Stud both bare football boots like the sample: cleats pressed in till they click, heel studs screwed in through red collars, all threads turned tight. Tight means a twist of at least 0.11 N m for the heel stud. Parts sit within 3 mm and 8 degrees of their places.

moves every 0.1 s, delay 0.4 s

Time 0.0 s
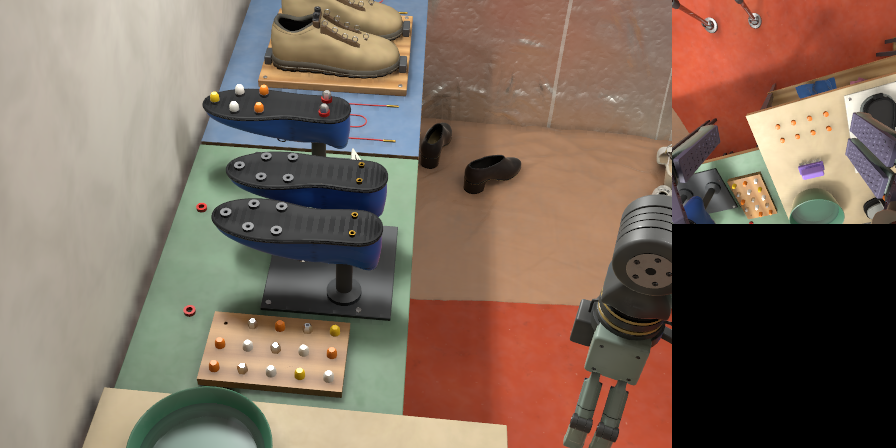C545 R570701378500600500461500408120e647682356

hold
B502499501
B509495504
B518489509
B527484513
B536479517
B543475520
B550471524
B553470526
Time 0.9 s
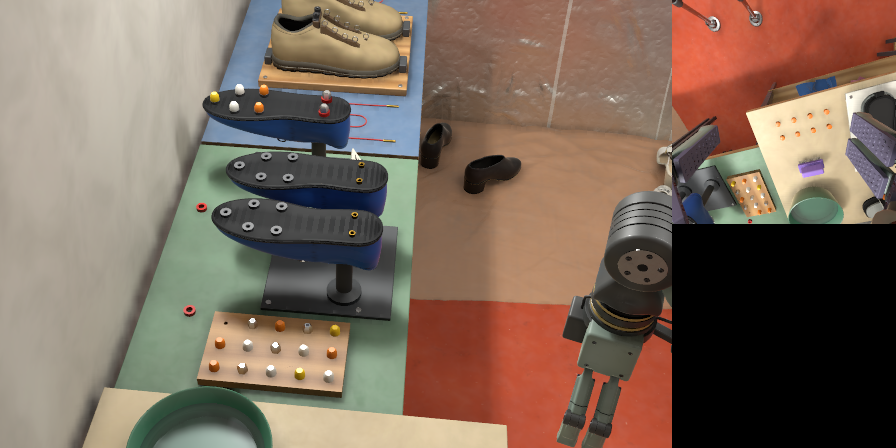C545 R567701380500600500462500407120e646682358

B558468528
B561466530
B562465530
B560466529
B558467528
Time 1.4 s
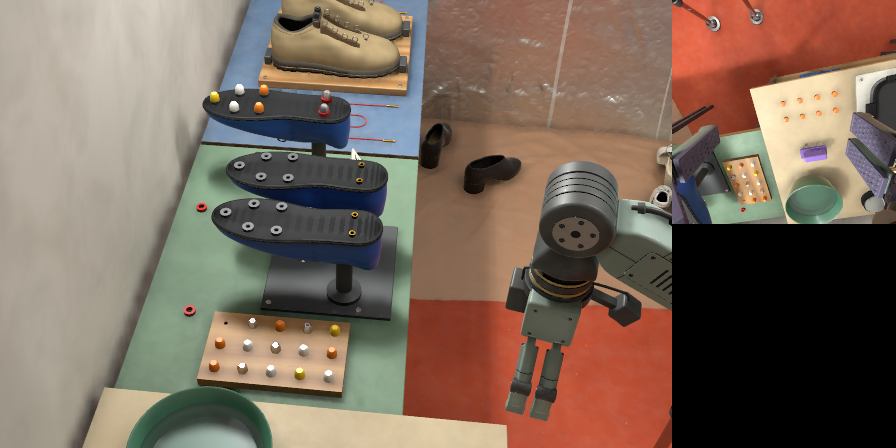C545 R555701390500600500469500405120e634682374

B554469526
B550472524
B544475521
B536479517
B528483514
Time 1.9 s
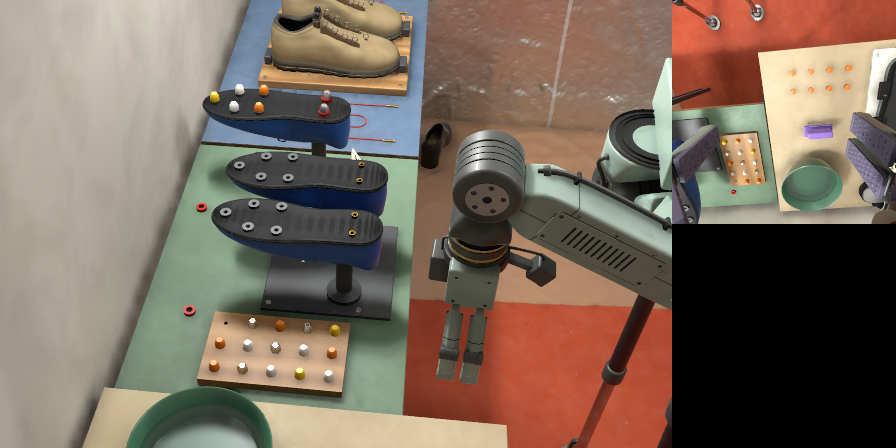C545 R534701403500600500480500402120e616682394

B519489510
B510494505
hold
hold
hold
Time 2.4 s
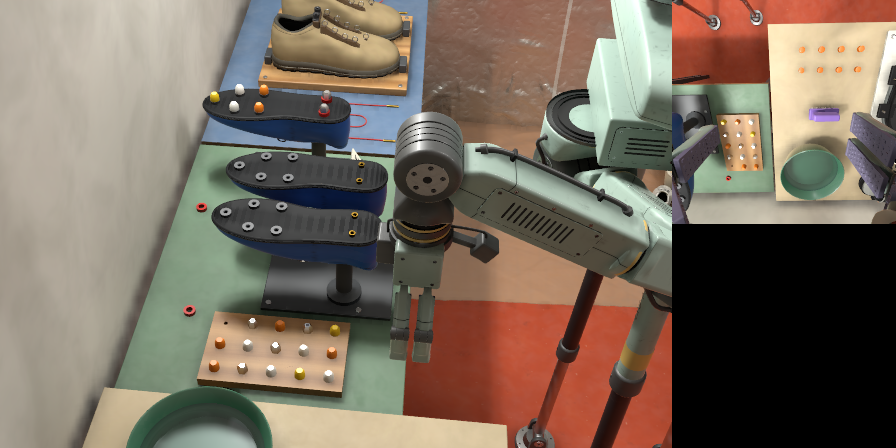C545 R522701409500600500487500401120e602682407

hold
hold
hold
hold
R496500504e498495502
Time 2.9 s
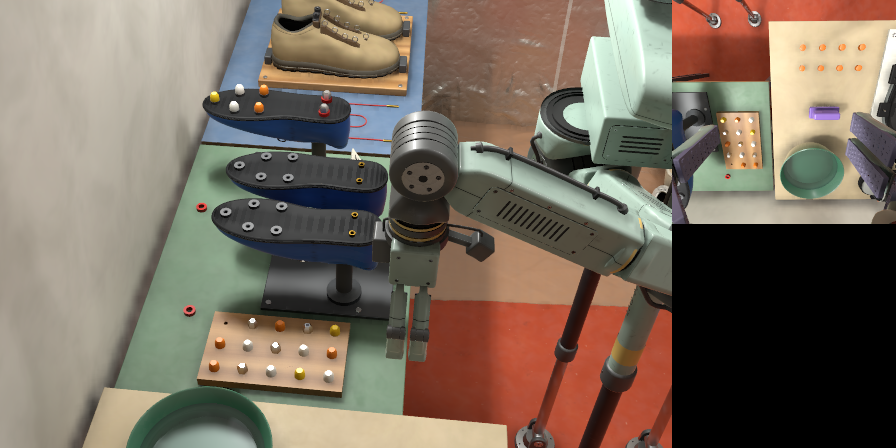C545 R520701409500600500488500401120e601682409

R490501509e493493502
R480502518e483497499
R472504526500500500460
R465510532500500500460
R463515534500500500460
R462523534500500500460e467500501
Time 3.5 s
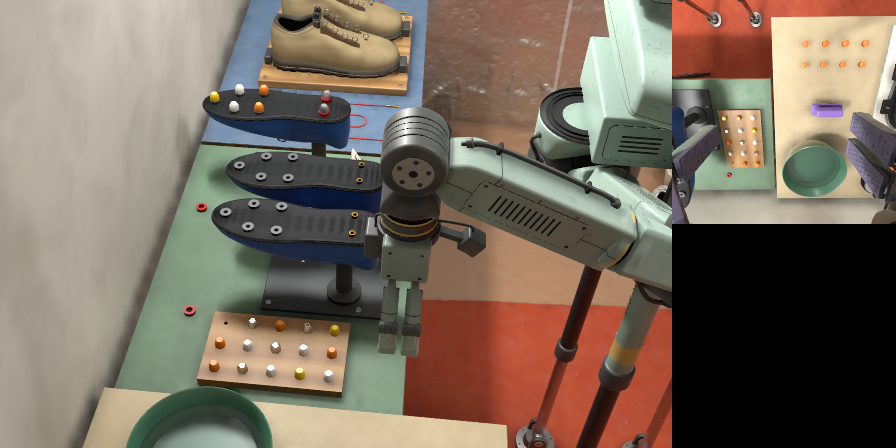C545 R517702412500600500488500401120e599680409

R465529532500499501460e470503501
R469537528500499501460e474509499
R474543524500500501460e476514498
R479548519500500501460e482519496
R484551515501500501460e486522495
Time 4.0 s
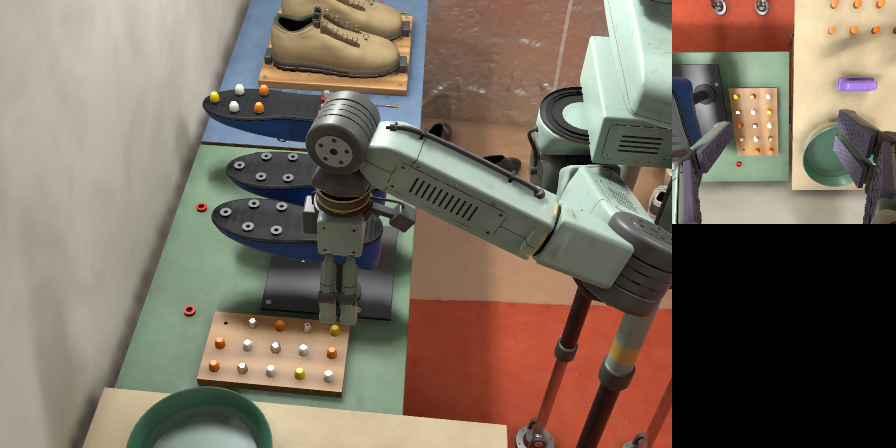C545 R499710429501600500488500401097e583680409

R488554511501500501465e489525494
R491554508e492525494
R495550505e495523495
R497544503e497521496
R499531502e499515497
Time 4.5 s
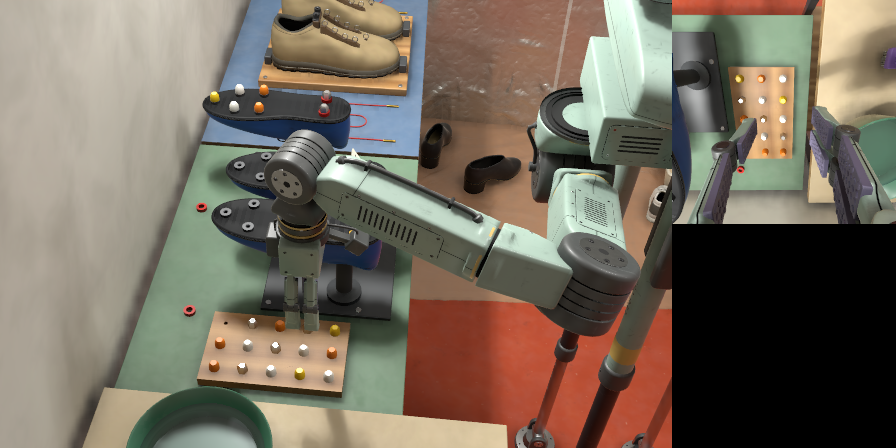C545 R487734440500600500488500401051e571687408

R500520501500500500500
R500509500
hold
hold
hold
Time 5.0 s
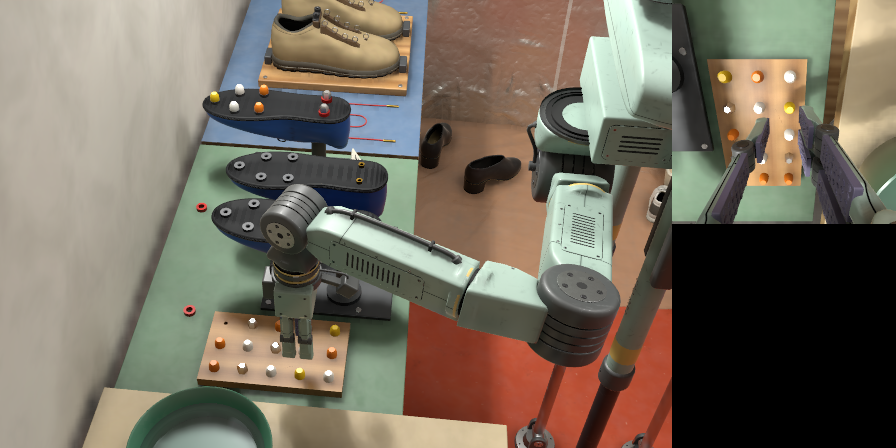C545 R485756442500600500488500401030e568698406

hold
R500510496
R499520493
R499528494
R499527498e499511499
R500521501
R500512500
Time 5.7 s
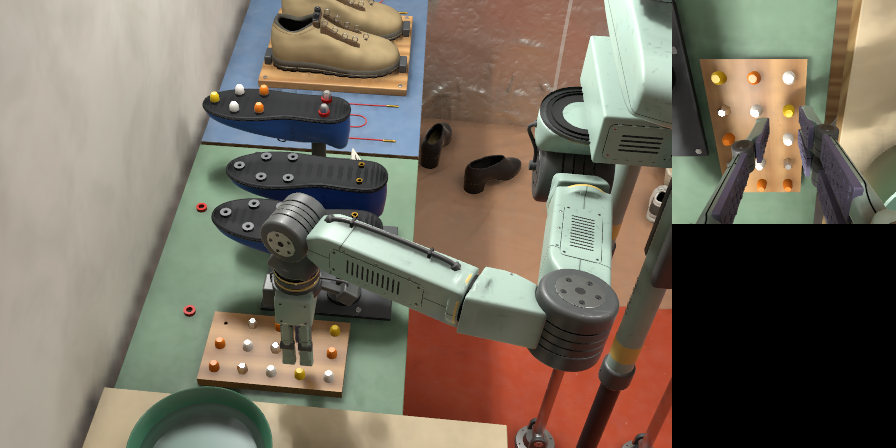C545 R485760441500600500488500401030e568700405

R500505500
R501503500
hold
hold
R500500500500500500470
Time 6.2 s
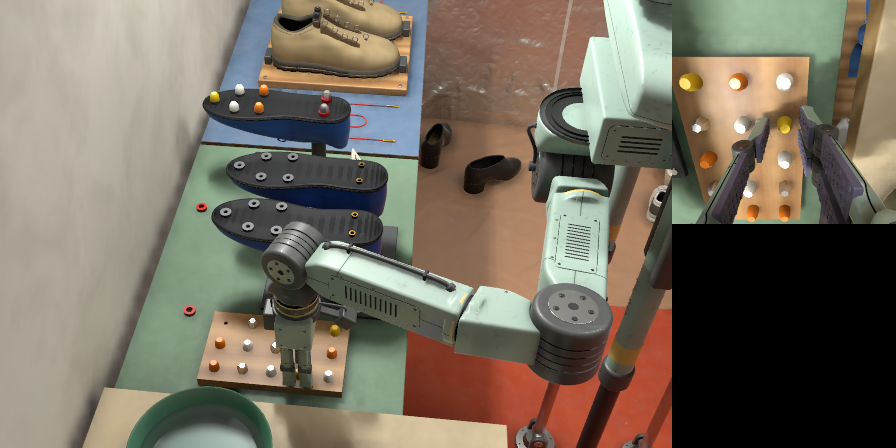C545 R485770440500600500488500401030e568706405

hold
hold
hold
hold
hold
hold
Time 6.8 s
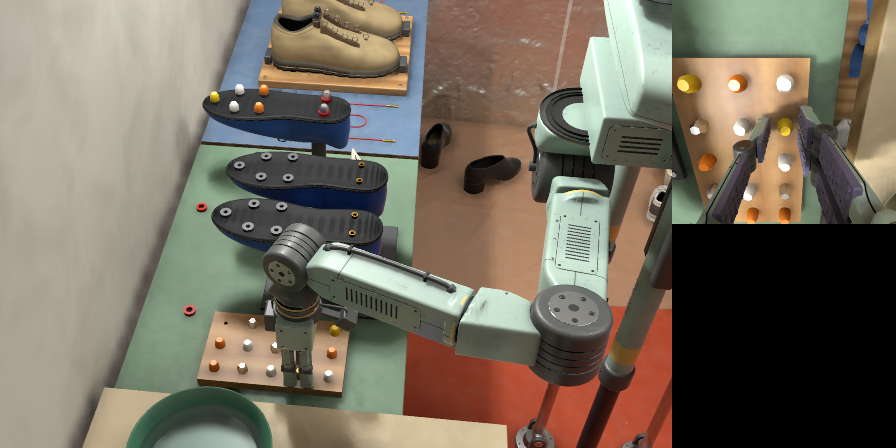C545 R485771440500600500488500401026e568706405

hold
R500499499
R500494500
R500487500
R499475501
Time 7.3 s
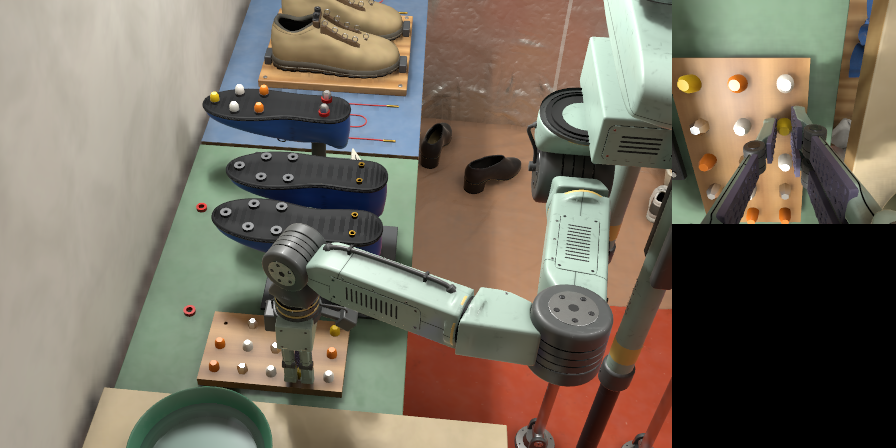C545 R485771440500600500488500401014e568706405

R499463502e499481503
R498453506e497475505
R496449511e493473507
R494451518e486474510
R491454524e482475512
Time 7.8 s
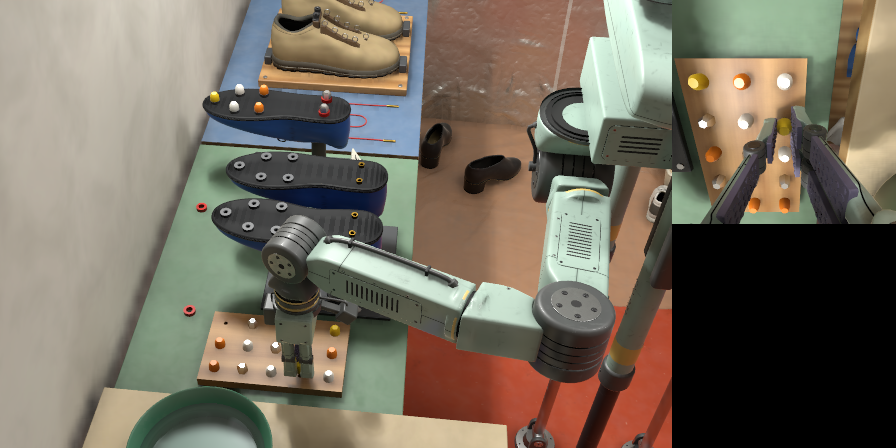C545 R485765440500600500488500401014e568704405

R489458532e478477514
R487462538e474478517
R486469542e471480519
R484474546e468482522
R483479548e467484524
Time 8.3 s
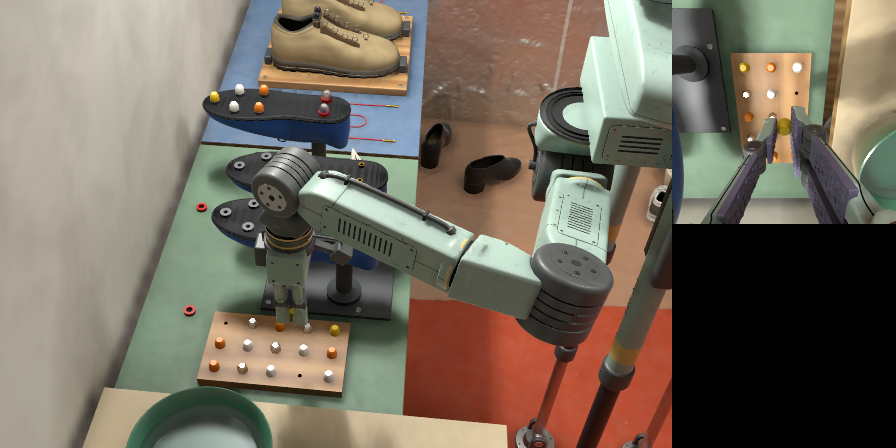C545 R483742446500600500488500401014e563691409

R483483550e467486526
R483487550e467489527
R483490550e468491529
R482492552e468492532
R482494553e465501533
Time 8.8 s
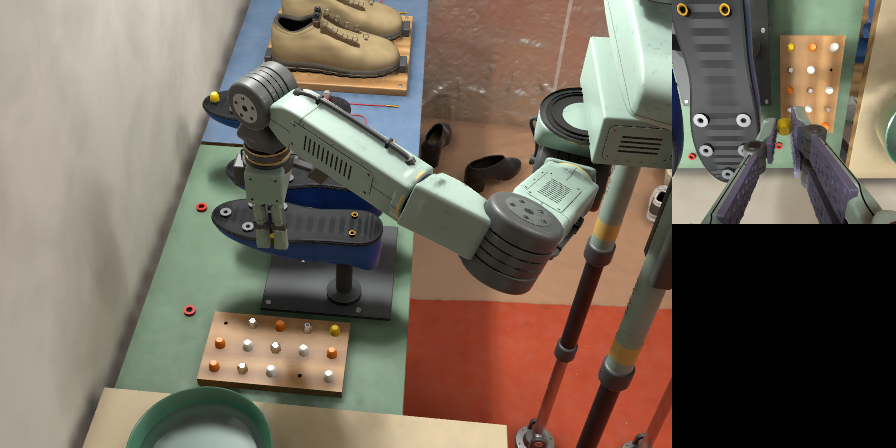C545 R476725467500600500488500401014e548680420

R482496551e463509533
R482499551
R484503546
R487506538
R492509523
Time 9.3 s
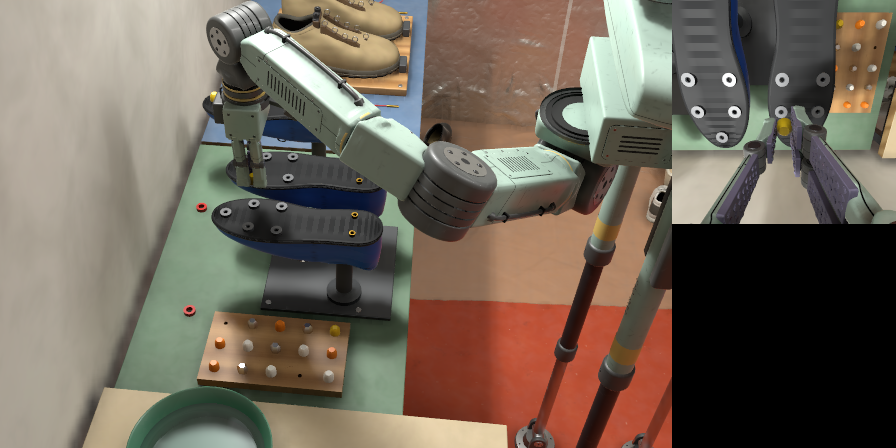C545 R467719494500600500488500401014e530676437

R496511510
R499508503
hold
hold
hold
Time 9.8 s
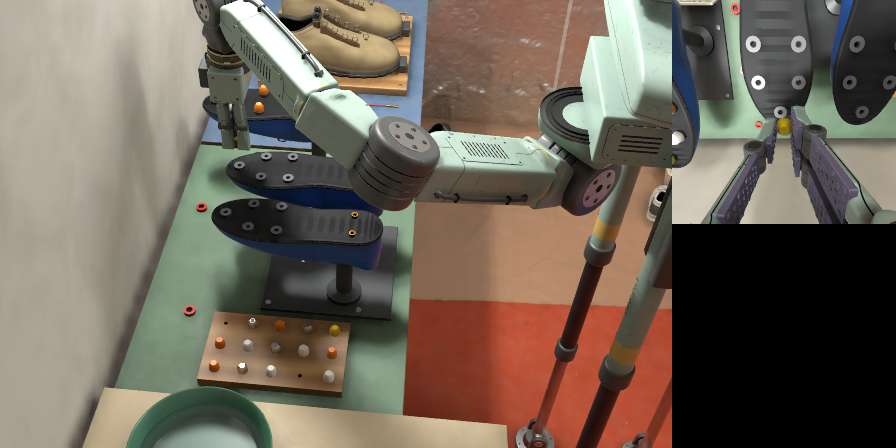C545 R459720519500600500488500401014e516679453

hold
R500509500e501501498
R500518500e500504497
R500519500
R500514500
R500510500
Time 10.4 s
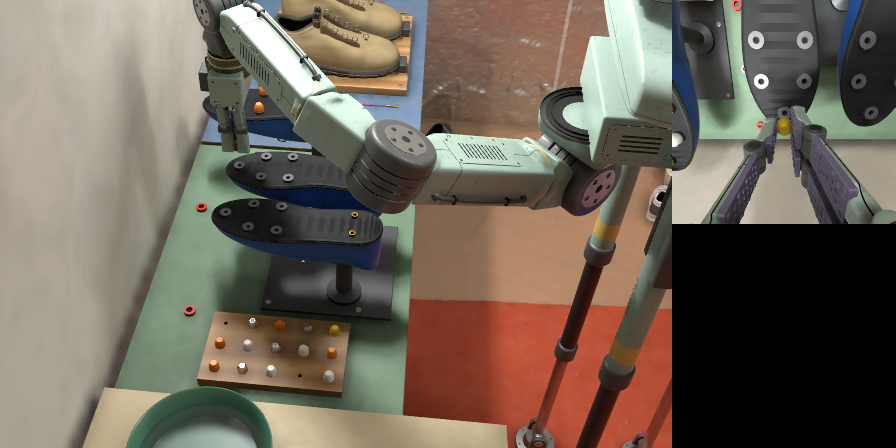C545 R458722519500600500488500401014e516680452

R500508500
R500509500
R500510500
R500513500
R500517500
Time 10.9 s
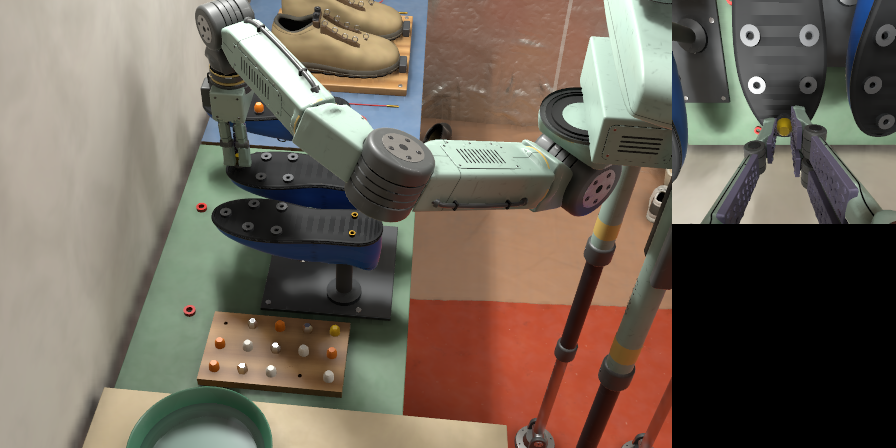C545 R458729519500600500488500401014e516683451

R500518500
hold
hold
R500508500
R500500500
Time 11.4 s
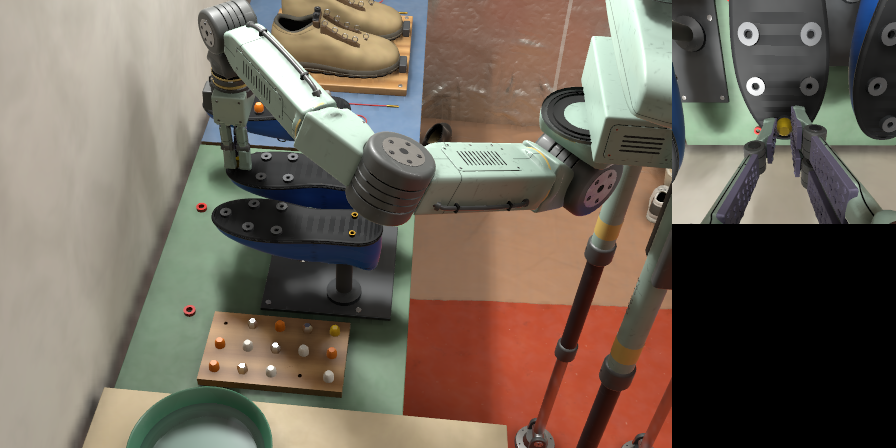C545 R458731519499600500488500401014e515684450

R500498500
hold
hold
R500498500500500500513
hold
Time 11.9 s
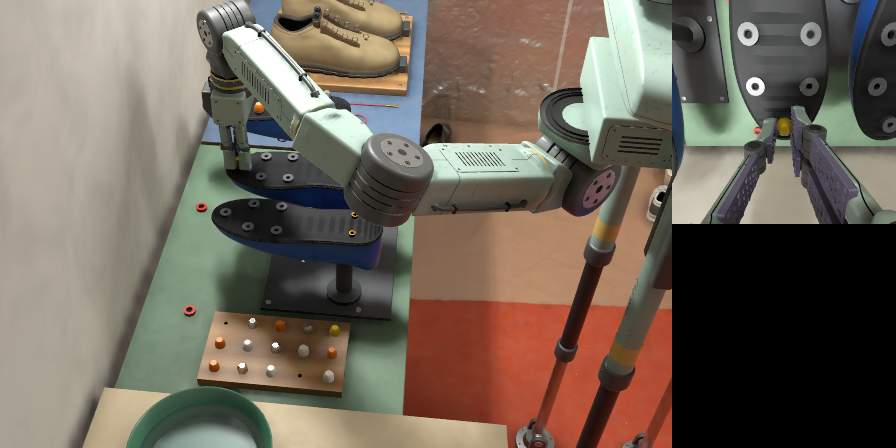C545 R458731519500600500488500401014e515684450

hold
hold
hold
hold
R500497500500500500503e502495501
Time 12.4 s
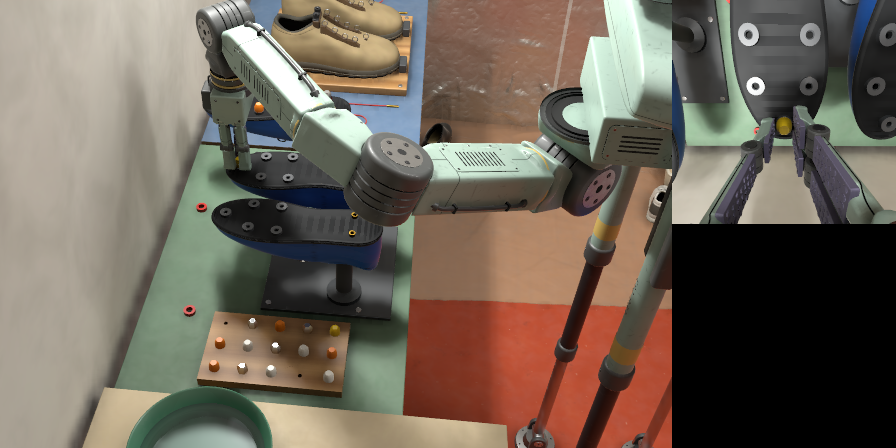C545 R458731519500600500488500401022e515684451

R500491500
R500482497
R501474492
R502473479
R503480464e517491480
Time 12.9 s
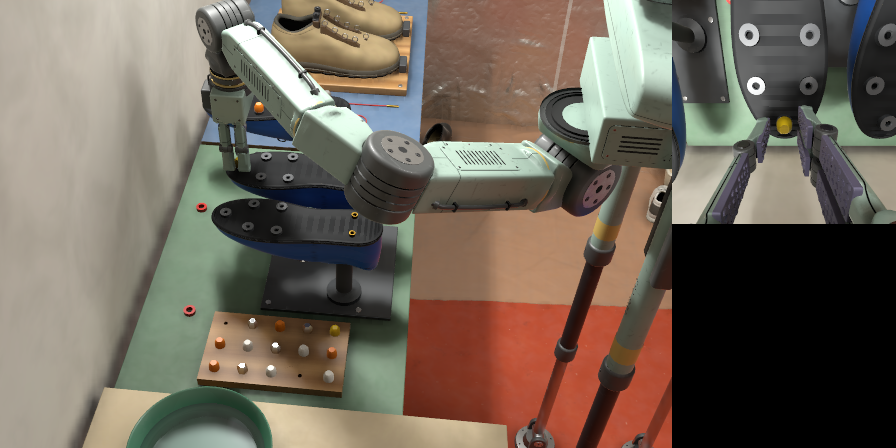C545 R458730519500600500488500401030e516683451

R504490451e522495471
R505497445e524501467
R505503443e524506467
R505507444e524508469
R505511446e523510472
